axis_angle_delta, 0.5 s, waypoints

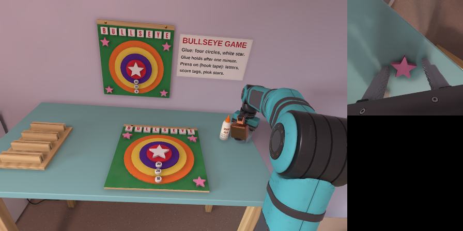R 736 38 13, 0 0 -100, -39 -92 0, 61. Camera -145 188 600, 84 18 -52, 25 -96 8

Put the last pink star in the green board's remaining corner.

position: 0.0 0.0 0.0; gripper: 2.7
